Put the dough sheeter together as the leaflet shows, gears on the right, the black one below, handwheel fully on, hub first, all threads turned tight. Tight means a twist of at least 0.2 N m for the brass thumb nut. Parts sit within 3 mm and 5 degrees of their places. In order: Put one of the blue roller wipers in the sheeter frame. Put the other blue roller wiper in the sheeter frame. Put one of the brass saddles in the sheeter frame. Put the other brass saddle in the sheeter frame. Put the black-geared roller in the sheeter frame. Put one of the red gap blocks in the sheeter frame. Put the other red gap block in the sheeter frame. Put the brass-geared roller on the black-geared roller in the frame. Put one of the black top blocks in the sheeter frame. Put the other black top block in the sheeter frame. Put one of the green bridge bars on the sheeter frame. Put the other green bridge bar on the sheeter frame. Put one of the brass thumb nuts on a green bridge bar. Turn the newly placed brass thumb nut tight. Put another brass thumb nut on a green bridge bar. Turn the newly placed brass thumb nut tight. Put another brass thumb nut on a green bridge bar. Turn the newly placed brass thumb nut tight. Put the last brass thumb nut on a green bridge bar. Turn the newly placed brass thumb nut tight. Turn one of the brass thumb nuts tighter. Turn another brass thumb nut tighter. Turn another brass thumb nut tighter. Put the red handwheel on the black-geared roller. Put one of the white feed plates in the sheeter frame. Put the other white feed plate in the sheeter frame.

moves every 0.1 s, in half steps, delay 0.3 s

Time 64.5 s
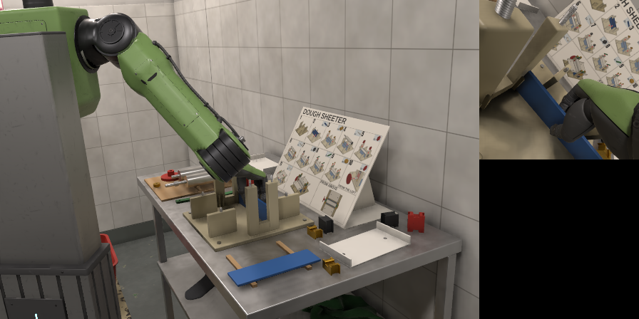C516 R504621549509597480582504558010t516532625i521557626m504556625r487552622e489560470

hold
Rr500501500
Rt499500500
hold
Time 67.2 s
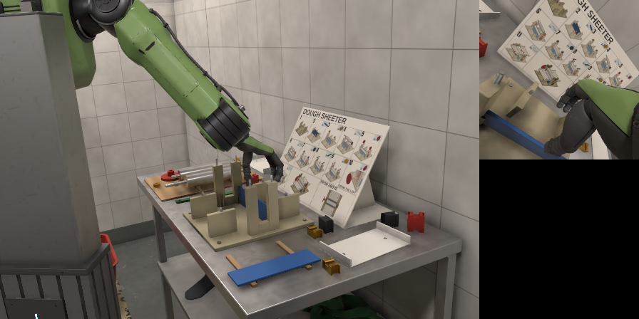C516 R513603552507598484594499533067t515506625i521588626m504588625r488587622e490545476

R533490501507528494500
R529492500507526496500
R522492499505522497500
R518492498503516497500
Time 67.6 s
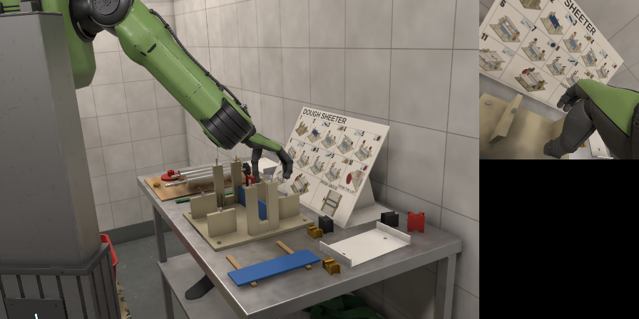C516 R519601553507599487599495514068t515506625i521588626m504588625r488589622e491545480

R512494498503510497500
hold
R503498497500502500500
hold
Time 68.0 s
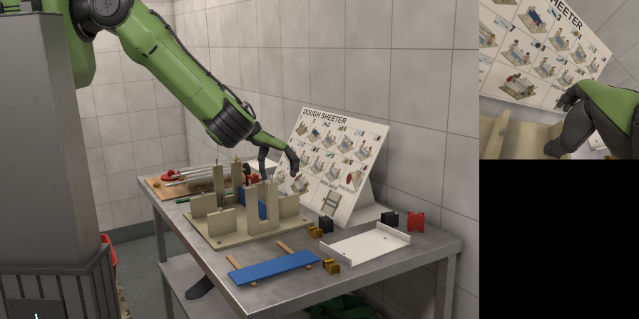C516 R523600553508599489600492498068t515506625i521588626m504588625r488589622e492546484

hold
R499500496 B500500499
B500500492
B500500478
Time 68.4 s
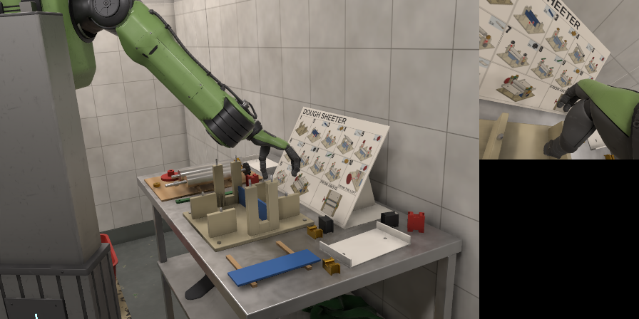C516 R524599553508599490600492497068t515506625i521588626m504588625r488589622e492545484

R501500496 B500500463
R503500493 B500500450
B500500440
B500500432
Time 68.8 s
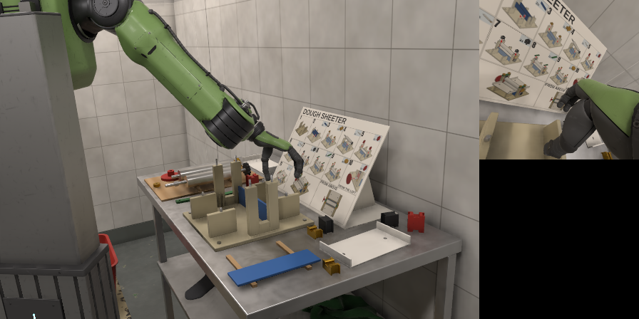C516 R527600545507599489599492491068t515506625i521588626m504588625r488589622e492545478

B500500428
B500500428
R499498496 B500500432
B500500439
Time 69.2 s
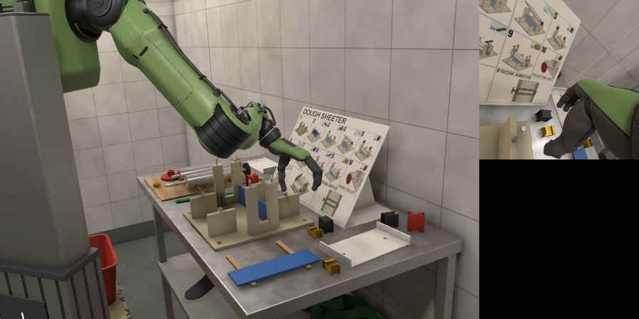C516 R536600521506599488596491474068t515506625i521588626m504588625r488589622e490545464

B500500449
B500500462
B500500478
R500498500 B500500492
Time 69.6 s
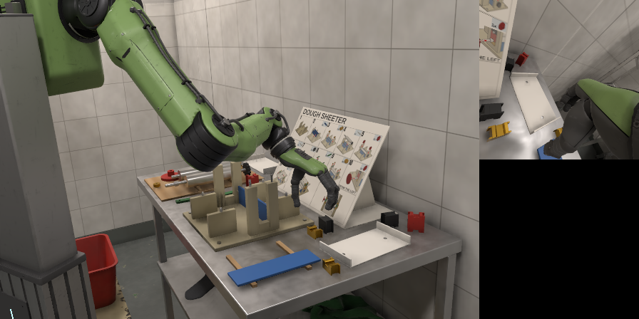C516 R539600492503599487589492456068t515506625i521588626m504588625r488589622e483545444

R500498502
hold
hold
hold
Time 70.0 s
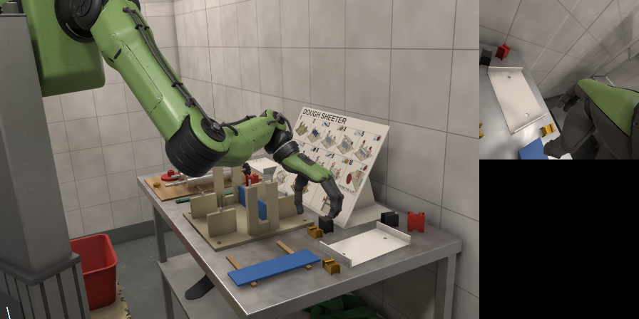C516 R539600483502599487586492450068t515506625i521588626m504588625r488589622e479545437

R497500495500502500500
R488508490502508500500
R476518485504518499500
R464526477506526499500
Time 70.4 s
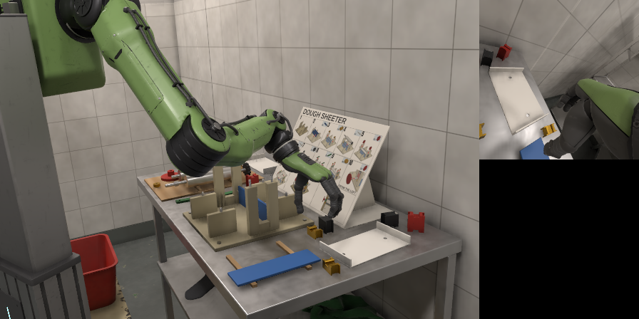C516 R539599484502599487586492450068t515506625i521588626m504588625r488589622e479545437

R455532473508532498500
R451534472508534498500
R451534472506534499500
R449536472506536499500
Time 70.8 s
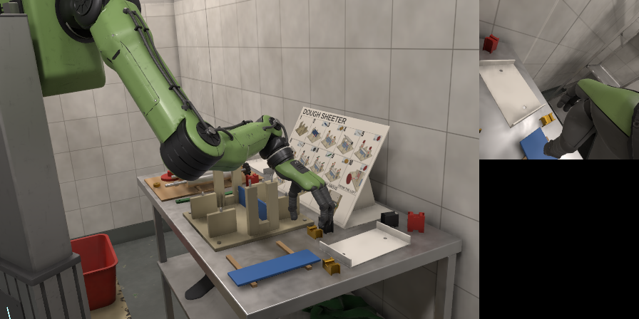C516 R532605480501600491576494435068t515506625i521588626m504588625r488589622e475548436

R449536474506534499500
R454532477504530499500
R461526482503526497500
R470520486502520498500
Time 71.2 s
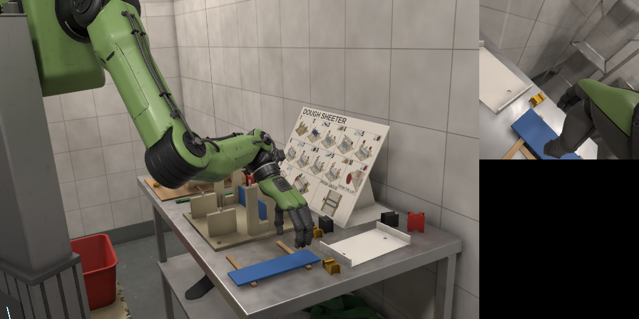C516 R521613474500600496556496417068t515506625i521588626m504588625r488589622e468551435

R479514490502514500500
R491506494
R497502497500502500500
R500500498
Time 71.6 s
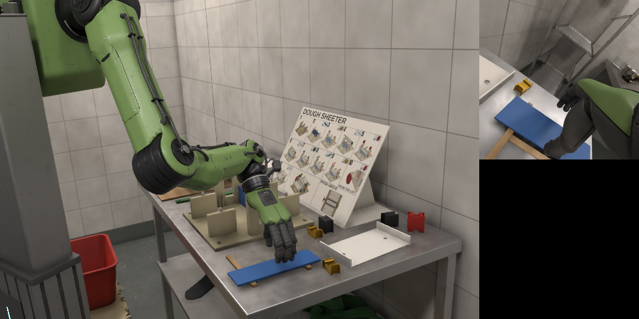C516 R515617472501600498542497409068t515506625i521588626m504588625r488589622e463553435

hold
R500500498
R500510498e500512502
R500526498e500528502
R500538498e500540502
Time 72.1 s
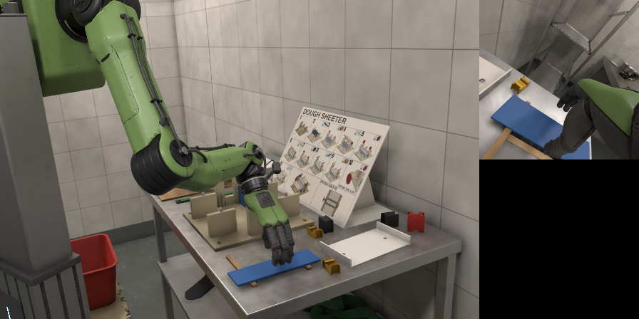C516 R514618471501600497541497409068t515506625i521588626m504588625r488589622e463553435

R500538498e500542502
R500530498e500532502
Re500516502
hold
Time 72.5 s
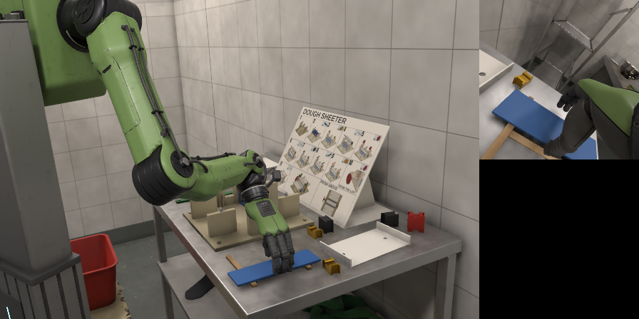C516 R514624471501600497541497409068t515506625i521588626m504588625r488589622e463558435

Rt501498500
hold
Rt500497499
Rt500502500i500497500m500496500r500496500
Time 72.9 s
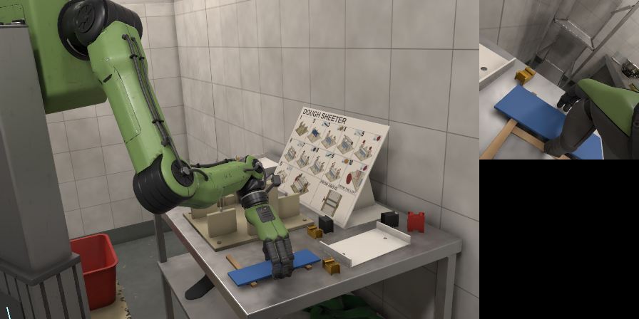C516 R514626472501600498541497409066t515507625i521588626m504588625r488589622e463562435

Rt500510500i500489500m500488500r500488500
Rt500505500
R503502493i500496500m500495500r500495500
Ri500499500r500496500
Rt501511499i500495499m500498499r500499500
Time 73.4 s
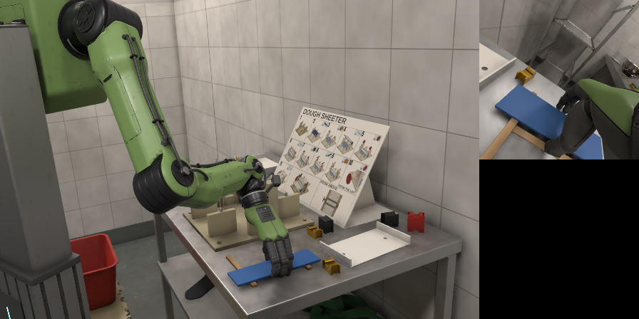C516 R514626472501600498541498409055t515509625i521580626m504580625r488579622e463562435

Rt501519499i500491499m500496499r500498499
Rt502523498i500490499m500495499r500497499
Rt502524497i499489498m500493499
R502502491i499488498r500498500
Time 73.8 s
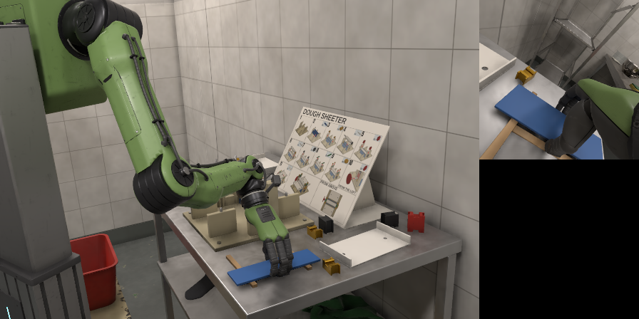C516 R514627472501600498541498409055t515509624i521579625m504579625r487578622e463562436

hold
Rt501523497
Rr500497500
hold
R502492491e502488500
R502476491e502474500
R502464491e502462500
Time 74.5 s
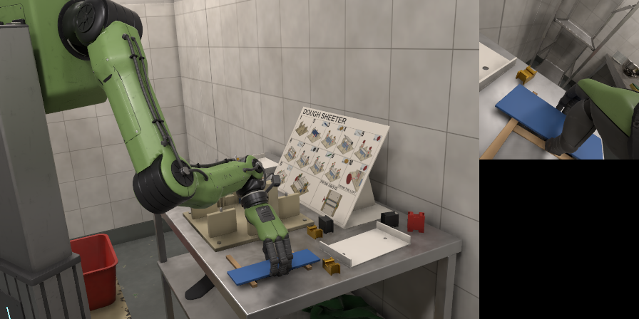C516 R514626472501600498541498409053t515511624i521578625m504578625r487578622e463562436

R501464494e502464500
R499476496e502476502
hold
hold
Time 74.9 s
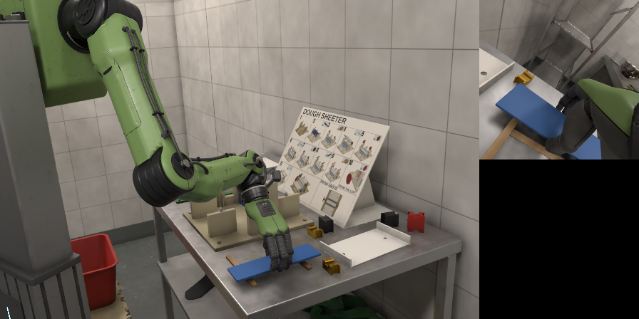C516 R514622472501600498541497409053t515511624i521578625m504579625r487578622e463557435

hold
hold
hold
R509476512500490500500
